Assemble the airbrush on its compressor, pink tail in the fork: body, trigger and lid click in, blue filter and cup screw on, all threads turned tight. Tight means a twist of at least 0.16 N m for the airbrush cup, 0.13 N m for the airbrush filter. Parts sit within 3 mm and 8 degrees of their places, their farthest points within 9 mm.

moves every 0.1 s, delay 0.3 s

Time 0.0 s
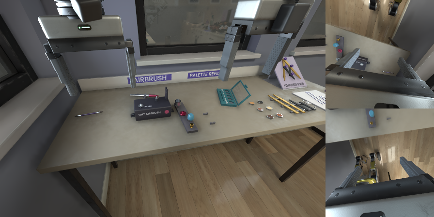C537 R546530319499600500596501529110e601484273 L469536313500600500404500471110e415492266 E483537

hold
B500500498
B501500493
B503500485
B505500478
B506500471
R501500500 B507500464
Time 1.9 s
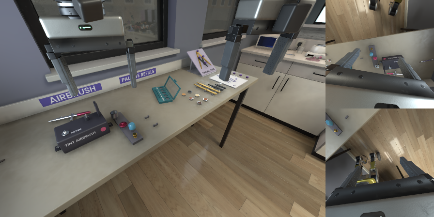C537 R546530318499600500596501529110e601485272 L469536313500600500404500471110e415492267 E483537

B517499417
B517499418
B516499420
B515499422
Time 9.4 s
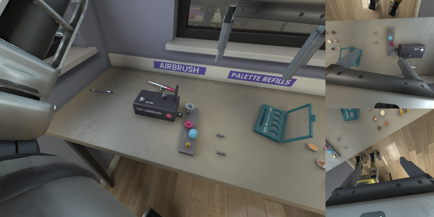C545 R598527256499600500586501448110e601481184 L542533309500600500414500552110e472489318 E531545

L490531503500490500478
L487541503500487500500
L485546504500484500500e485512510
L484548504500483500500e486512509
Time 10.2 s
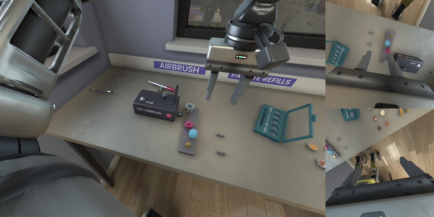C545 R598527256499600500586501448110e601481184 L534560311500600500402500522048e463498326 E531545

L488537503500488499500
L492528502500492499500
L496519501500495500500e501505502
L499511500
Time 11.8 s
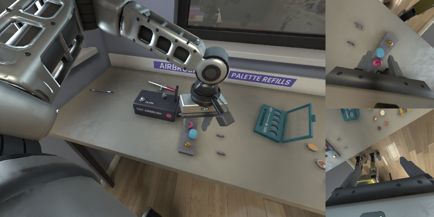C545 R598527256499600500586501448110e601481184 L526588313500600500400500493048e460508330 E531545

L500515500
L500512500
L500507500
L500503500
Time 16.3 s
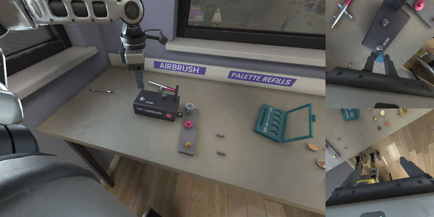C545 R598527256500600500586501448110e601481184 L480569349500600500508500400027e414510319 E531545

L500520500500496500500e499511503
L500516500500497500500
L500512500
L500509500
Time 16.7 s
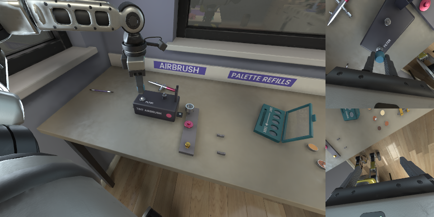C545 R598527256500600500586501448110e601481184 L479576348500600500514500401027e414513320 E531545

L500506500
hold
L500504499
hold
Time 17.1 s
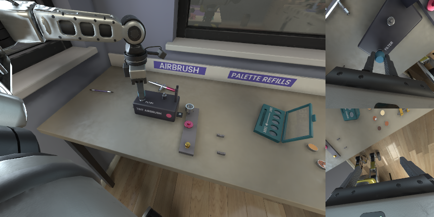C545 R598527256500600500586501448110e601481184 L479580349500600500516500401027e414515321 E531545

hold
L500504500499523500490
L500504500499546500500
L500504500500555500500e499502500
L500504500500556500500
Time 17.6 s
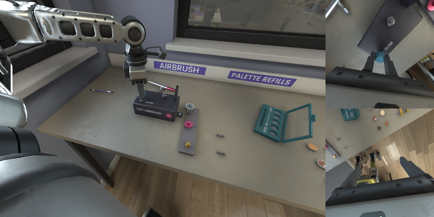C545 R598527256499600500586501448110e601481184 L479580349500600500503500400027e414515321 E531545

L500504500499556500500
L500504500500556501500e501502501
L500504500500556501500e500499500
L500503500500556501500
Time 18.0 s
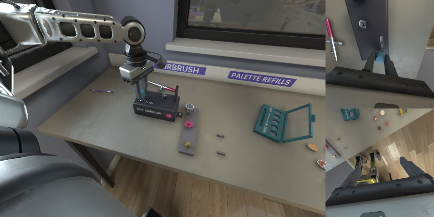C545 R598527256500600500586501448110e601481184 L480581349500600500428500430027e414517321 E531545

L500503500500556501500
L500503500500556501500
L500503500501557501500e499502500
L500503500501557501500
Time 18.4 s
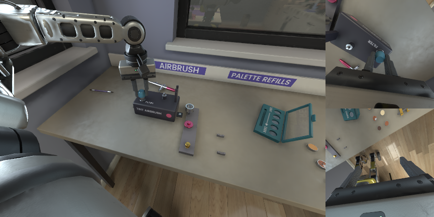C545 R598527256499600500586501448110e601481184 L480581349500600500400500506027e414517321 E531545

L500503500501556501500e500499500
L500503500501556500500
L500503500501556500500
L500503500501556500500
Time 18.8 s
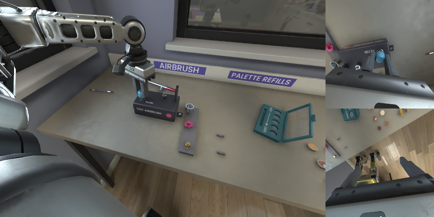C545 R598527256500600500586501448110e601481184 L480581349500600499438501579027e414518321 E531545

L500503500501556500500e500501500
L500503500501556500500
L500503500501556500500
L500503500501556499500e498501499
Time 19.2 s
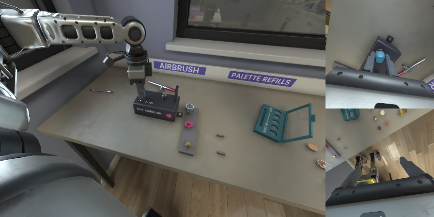C545 R598527256500600500586501448110e601481184 L480581349500600499517501599027e414518321 E531545

L500503500501556499500
L500503500501556499500
L500503500501556499500
L500503500501556499500e499500499
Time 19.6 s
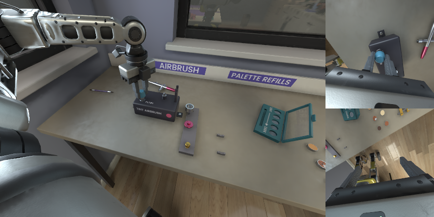C545 R598527256500600500586501448110e601481184 L480581349500600499584501554027e414519321 E531545

L500503500500556499500
L500503499500557499500
L500503499500557499500
L500503500500552499500
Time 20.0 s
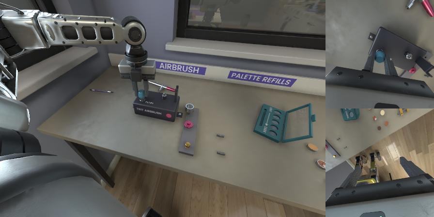C545 R598527256499600500585501448110e601481184 L479581349499600500596501473027e414519321 E531545

L500503499500533499500e499499499
hold
hold
hold
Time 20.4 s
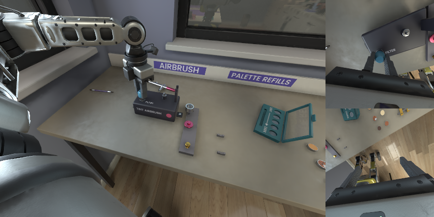C545 R598527256499600500586501448110e601481184 L479581349500600500557500418027e413520321 E531545

L500500500500500500500
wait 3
L500500500500500500510
hold
hold
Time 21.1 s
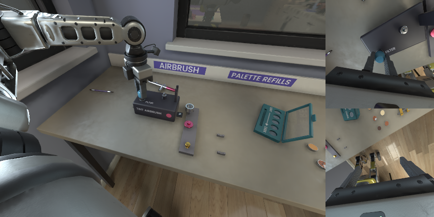C545 R598527256499600500586501448110e601481184 L479581349500600500556500417027e413520321 E531545

hold
L500500500500492499500
L500501500500471499500
L500502500499453500500
L500502500499447500500e501497500
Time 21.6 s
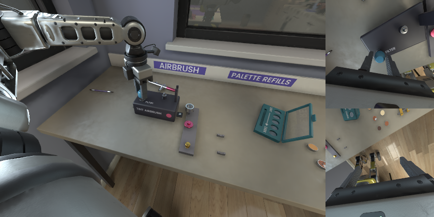C545 R598527256500600500586501448110e601481184 L479581349500600500557500418037e413520321 E531545

L500501500500446500500
L500499500500446500500
L500499500500446500500
L500500500500445500500e499497499
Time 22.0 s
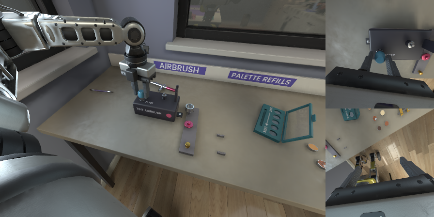C545 R598527256499600500586501448110e601481184 L479581349500600499596500472037e413519321 E531545

L500500500500445500500
L500499500500446500500
L500500500500446500500
L500501500500446500500e501497500
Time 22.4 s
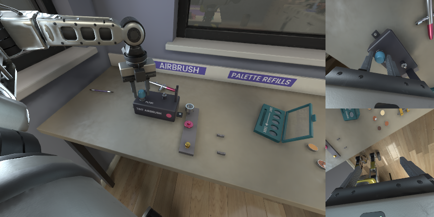C545 R598527256499600500586501448110e601481184 L479581349500600500586500552037e413519321 E531545

L500500500500446500500
L500499500500445500500
L500500500500445499500e502496500
L500500500500446499500
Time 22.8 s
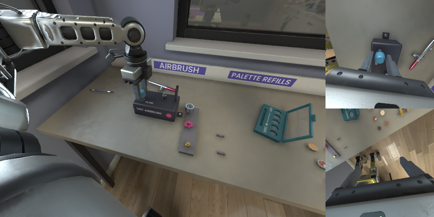C545 R598527256500600500586501448110e601481184 L479581349500600500521500598037e413518321 E531545

L500499500500446500500
L500500500499445500500
L500500501499445499500
L500500500500446499500e500497499
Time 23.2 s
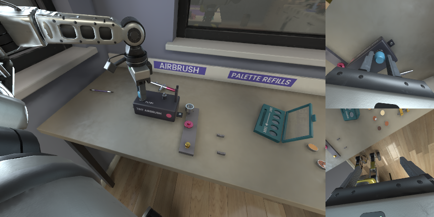C545 R598527256500600500586501448110e601481184 L479581349500600501442499582037e413517321 E531545

L500500500500446500500
L500499500500446500500
L500500500500446500500e501497500
L500500500500446500500
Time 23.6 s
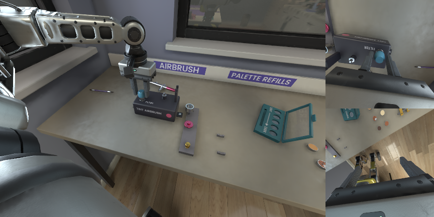C545 R598527256499600500585501448110e601481184 L480581349500600500401500513037e414517321 E531545

L500500500500445500500
L500500500500445500500e499497499
L500500500500446499500
L500499500500446499500
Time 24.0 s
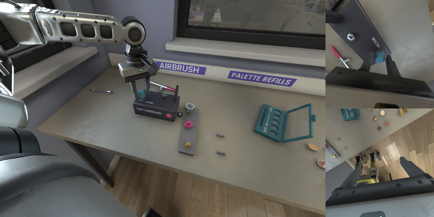C545 R598527256500600500586501448110e601481184 L480581349499600500423500436037e414516321 E531545

L500500500500454500500e501497500
L500500500500475500500
hold
L500500500
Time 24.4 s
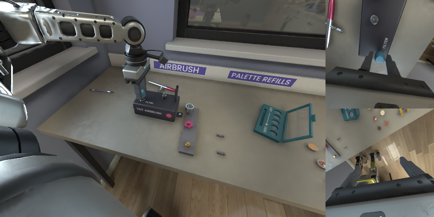C545 R598527256500600500586501448110e601481184 L479581349500600500493500400037e414515321 E531545

L500500500500500500484
hold
L500500500
hold
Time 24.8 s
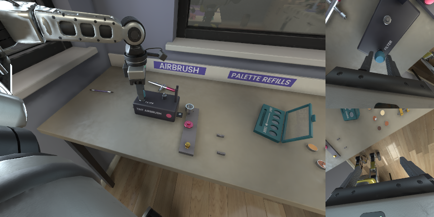C545 R598527256500600500586501448110e601481184 L479581349500600500506500400037e414515320 E531545

L500500500500509500500
L500500500500530500500
L500500500500548500490
L500500500500554500500e501499500
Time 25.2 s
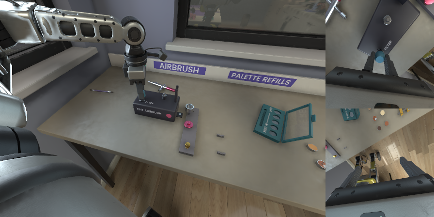C545 R598527256499600500586501448110e601481184 L479581349500600500505500400027e414515321 E531545

L500500500500555501500
L500500500500556501500
L500500500500556500500
L500500500500555500500
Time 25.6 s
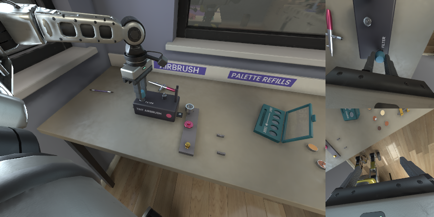C545 R598527256499600500585501448110e601481184 L479581349500600500439500420027e414516321 E531545

L500500500501555501500e500499500
L500500500501555500500
L500500500501555500500
L500500500501556500500
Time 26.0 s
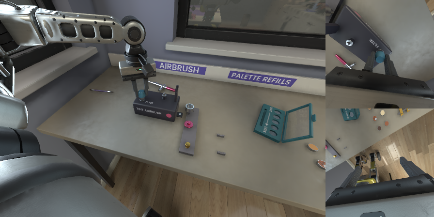C545 R598527256499600500586501448110e601481184 L480581349500600500400500492027e414517321 E531545

L500500500501556500500e500500500
L500500500501555500500
L500500500501555500500
L499500500501555500500e498502499
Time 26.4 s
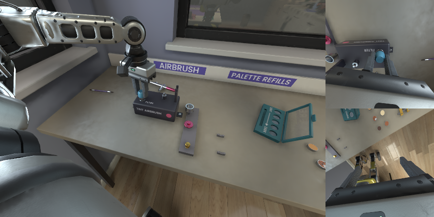C545 R598527256500600500586501448110e601481184 L480581349500600499428500569027e414518321 E531545

L499500501501555500500
L499500501501555500500
L500500501501556499500e499499499
L500500501501556499500
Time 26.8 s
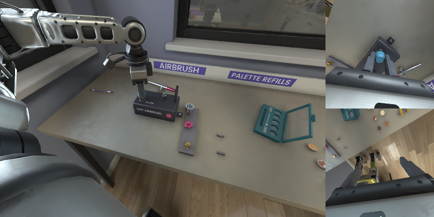C545 R598527256499600500585501448110e601481184 L480581349500600499502501600027e413518321 E531545

L500500501501555499500
L500500501501555499500
L500500501501555499500e498501499
L500500501500555499500
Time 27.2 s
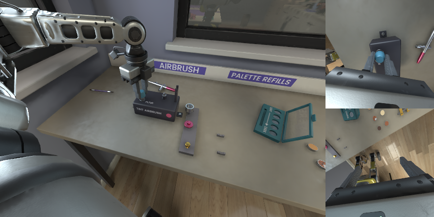C545 R598527256499600500586501448110e601481184 L480581349500600500576501565027e413519321 E531545

L500500501500555499500
L500500501500555499500e498501499
L500500501500556499500
L500500501500556500500
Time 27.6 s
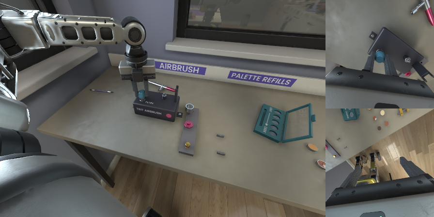C545 R598527256500600500586501448110e601481184 L480581349500600500599500487027e413520321 E531545

L500500501500547500500
L500500501500525499500
hold
hold
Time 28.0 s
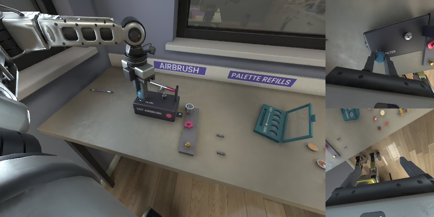C545 R598527256499600500586501448110e601481184 L479581349500600500558500419027e413521321 E531545

L500500501500500500510
hold
L500500500500498499500e500496499
L500500499500481499500
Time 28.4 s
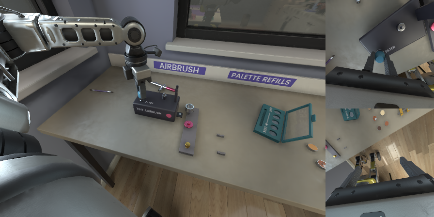C545 R598527256499600500586501448110e601481184 L479581349500600500546500411029e413521321 E531545

L501500499500459500500
L501501500499447500500
L500500500500445500500e501497500
L500500500500445500500
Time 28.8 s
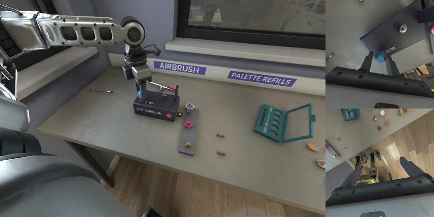C545 R598527256499600500586501448110e601481184 L479581349500600500563500423037e413520321 E531545

L500499500500445500500
L500500500500444500500
L500500500500444500500e499497499
L500500500500445499500
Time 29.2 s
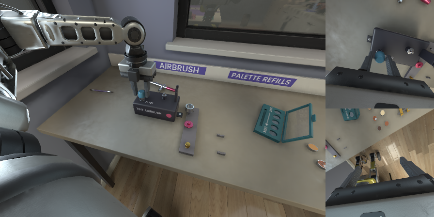C545 R598527256500600500586501448110e601481184 L480581349500600500600500494037e413520321 E531545

L500500500500445500500
L500501500500445500500e501497500
L500500500500445500500
L500499500500445500500
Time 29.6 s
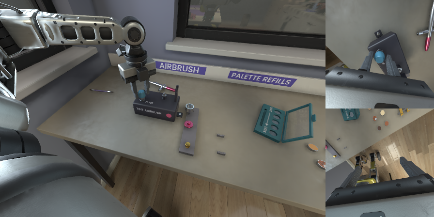C545 R598527256499600500586501448110e601481184 L480581349501600500571499571037e413519321 E531545

L500500500500444500500e500498500
L500500500500444499500
L500500500500445499500
L500500500499445500500e501497500
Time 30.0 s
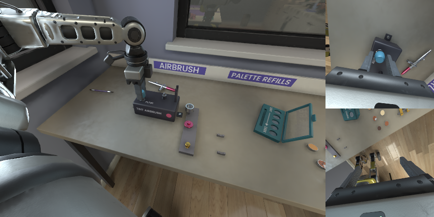C545 R598527256500600500586501448110e601481184 L480581349500600501495499600037e413518321 E531545

L500500500499445500500
L500500500500445500500
L500500500500445500500e499497499
L500500500500444500500
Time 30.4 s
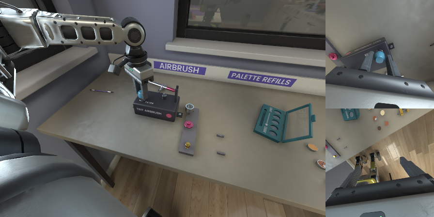C545 R598527256499600500585501448110e601481184 L480581349500600500423500563037e414517321 E531545

L500500500500444500500
L500500500500445500500e499497499
L500500500500445499500
L500500500500445500500
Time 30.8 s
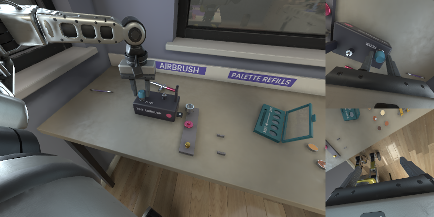C545 R598527256499600500586501448110e601481184 L480581349499600500401499485037e414517321 E531545

L500500500500445500500e501498500
L500500500500445500500
L500500500500446500500
L500500500500463500500e499497499
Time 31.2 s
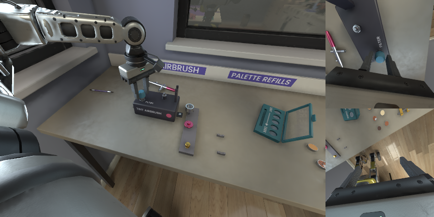C545 R598527256500600500586501448110e601481184 L479581349499600500445499417037e414516321 E531545

L500500500500485500500
hold
L500500500500500500484
hold
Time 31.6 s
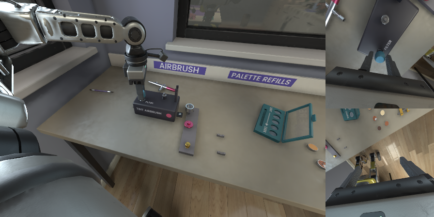C545 R598527256500600500586501448110e601481184 L479581349500600500506500400037e414515321 E531545

hold
hold
L500500500500502500500
L500500500500519500500
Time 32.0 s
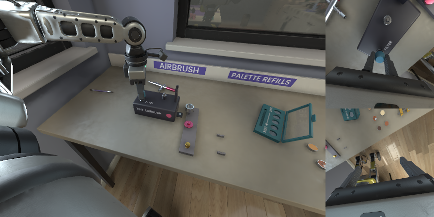C545 R598527256500600500586501448110e601481184 L479581349500600500507500400027e414515321 E531545

L500500500500541500490
L500500500500552500500e499502500
L500500500500555500500
L500500500500556500500e500500500
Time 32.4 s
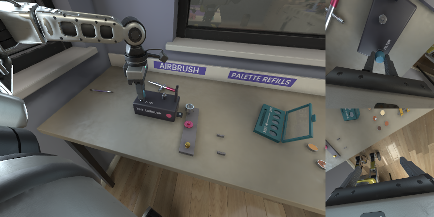C545 R598527256499600500586501448110e601481184 L479581349500600500476500403027e414516321 E531545

L500500500500555500500
L500500500500555500500
L500500500500555500500
L500500500500555500500e500500500
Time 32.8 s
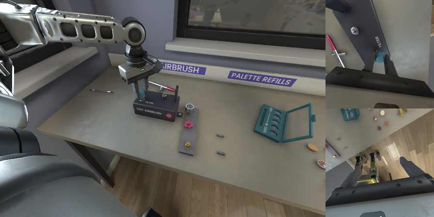C545 R598527256499600500586501448110e601481184 L479581349500600500412500452027e414516321 E531545

L500500500500556500500
L500500500500556500500
L500500500500555500500e500501500
L500500500501555500500
